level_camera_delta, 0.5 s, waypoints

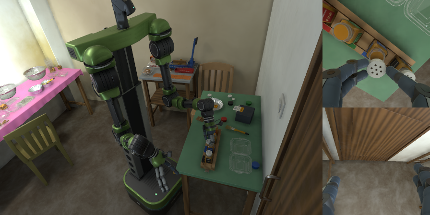R -50 850 550, 44 72 -54, -36 -41 -84, 126, tips 0 -75 146, 12 74 147, -12 74 147. L 189 956 876, 0 100 0, 20 0 -98, 30, tips 0 26 145, 12 -22 147, -12 -22 147. Base. Camera 1091, -7 61 79, 99 11 0

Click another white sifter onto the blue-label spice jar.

R500500500i500500500m500500500 L515518503498500501497t500498500i500502499m500501500 B500500500
